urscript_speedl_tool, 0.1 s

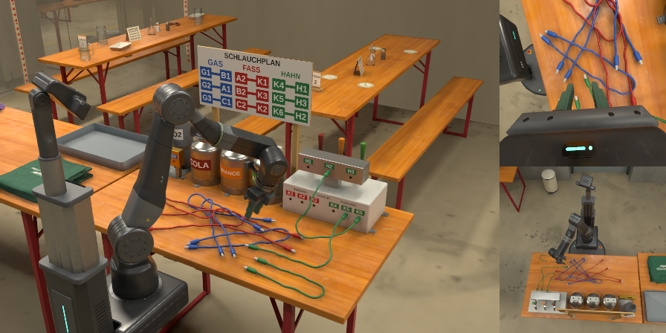R 3 944 1610, -30 93 22, 65 4 76, 34. Base. Camera 1099, 0 43 90, 100 1 0

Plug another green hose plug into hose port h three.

speedl(in_tool([-0.026, 0.032, 0.167, 0.13, 0.12, -0.45]), a=5)
rq_move(176)
set_base([0.000, 0.000, 0.00])
